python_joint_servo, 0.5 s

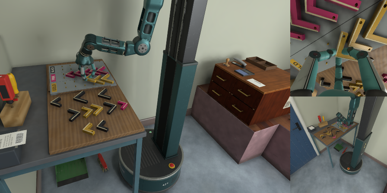R joints 11 4 98 -30 -76 -130, 432 -121 926, -1 0 -100, -50 87 0, 15, tips 0 -15 152, 15 9 152, -13 8 151. Torso joints 838. Base. Camera 559 945 1487, -37 -75 -55, -91 40 6
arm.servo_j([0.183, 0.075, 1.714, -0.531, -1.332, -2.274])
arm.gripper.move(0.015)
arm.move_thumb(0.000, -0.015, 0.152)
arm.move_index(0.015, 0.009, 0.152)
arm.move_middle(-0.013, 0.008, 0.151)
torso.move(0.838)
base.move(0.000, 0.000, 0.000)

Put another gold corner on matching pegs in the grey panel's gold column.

arm.servo_j([0.183, 0.077, 1.692, -0.533, -1.315, -2.262])
arm.gripper.move(0.000)
arm.move_thumb(0.001, 0.003, 0.142)
arm.move_index(-0.006, -0.008, 0.137)
arm.move_middle(0.007, -0.003, 0.138)
